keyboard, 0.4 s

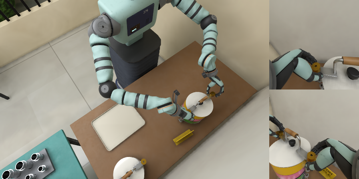R 247 818 241, 38 84 39, 72 -1 -70, 34, tips 12 16 105, 18 63 105, 3 62 106. L 401 819 346, -18 84 -51, -95 0 33, 35, tips 12 -16 104, 17 -63 105, 4 -63 105. Base. Camera 1020, -5 90 43, 100 6 0

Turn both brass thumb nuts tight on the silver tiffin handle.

R> d2 w1 x28 thumb 0 11 0 index 0 -13 0 middle 0 -11 -1 L> d1 f1 w2 x21 thumb 0 -11 1 index 0 9 0 middle 0 8 0
